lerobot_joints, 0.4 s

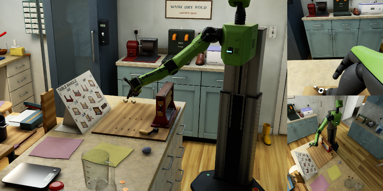R joints 12 45 60 -108 165, 292 -655 65, -2 -58 -82, -100 -3 5, 13, tips 15 27 125, 15 66 125, 6 44 75, -10 40 66. Torso joints 823. Base. Camera 2154 666 889, -79 -51 -34, -54 84 -1
{"j1.pos": 12.0, "j2.pos": 45.0, "j3.pos": 60.3, "j4.pos": -107.6, "j5.pos": 165.3, "grip.pos": 13, "thumb_x.pos": 15.4, "thumb_y.pos": 27.1, "thumb_z.pos": 124.8, "index_x.pos": 15.1, "index_y.pos": 66.2, "index_z.pos": 125.1, "middle_x.pos": 6.4, "middle_y.pos": 43.5, "middle_z.pos": 74.6, "ring_x.pos": -9.8, "ring_y.pos": 40.4, "ring_z.pos": 66.1, "t1.pos": 822.6, "forward.pos": 0.0, "left.pos": 0.0, "turn_left.pos": 0.0}

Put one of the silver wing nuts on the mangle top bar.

{"j1.pos": 13.8, "j2.pos": 44.4, "j3.pos": 56.1, "j4.pos": -104.6, "j5.pos": 164.2, "grip.pos": 13, "thumb_x.pos": 15.5, "thumb_y.pos": 27.0, "thumb_z.pos": 124.8, "index_x.pos": 15.5, "index_y.pos": 66.6, "index_z.pos": 125.7, "middle_x.pos": 6.3, "middle_y.pos": 43.4, "middle_z.pos": 74.8, "ring_x.pos": -9.8, "ring_y.pos": 40.4, "ring_z.pos": 66.4, "t1.pos": 822.5, "forward.pos": 0.0, "left.pos": 0.0, "turn_left.pos": 0.0}
